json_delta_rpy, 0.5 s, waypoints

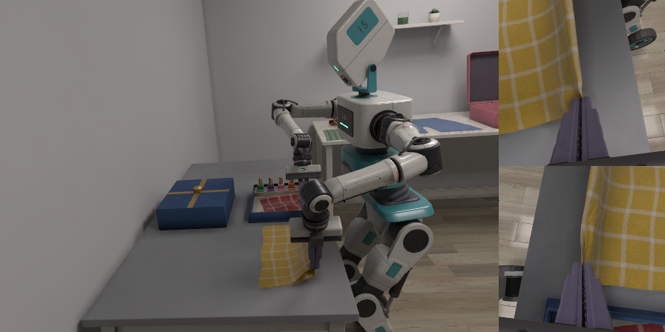R 344 165 61, 5 40 -91, 99 -13 0, 2. L 390 514 60, -5 -37 -93, -99 13 0, 2. Base. Camera 585 1444 648, -4 -95 -29, -99 6 -8

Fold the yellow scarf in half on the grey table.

{"right": {"position": {"x": -45.8, "y": 4.9, "z": -40.0}, "rotation": {"roll": 0.0, "pitch": 0.1, "yaw": 0.1}, "grip": 0.00}, "left": {"position": {"x": -45.7, "y": 6.9, "z": -38.0}, "rotation": {"roll": -5.4, "pitch": 0.7, "yaw": -0.1}, "grip": 0.00}}
